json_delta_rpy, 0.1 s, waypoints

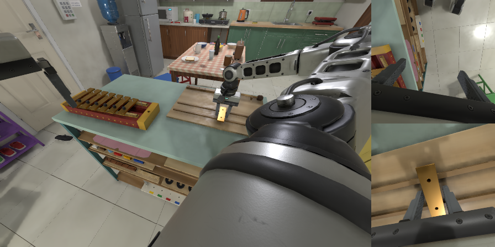R 257 -554 24, 0 0 -100, 94 34 0, 40. L 428 -21 275, 0 0 -100, 0 100 0, 110. Base. Head -51 44. Camera 92 -63 429, 45 -55 -70, -77 -63 0

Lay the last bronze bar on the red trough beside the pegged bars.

{"right": {"position": {"x": -0.3, "y": -0.1, "z": 0.5}, "rotation": {"roll": -0.1, "pitch": -0.1, "yaw": 0.3}, "grip": 0.15}, "left": {"position": {"x": 0.0, "y": -0.9, "z": -0.2}}, "head": {"pan": 0.6, "tilt": -0.3}}
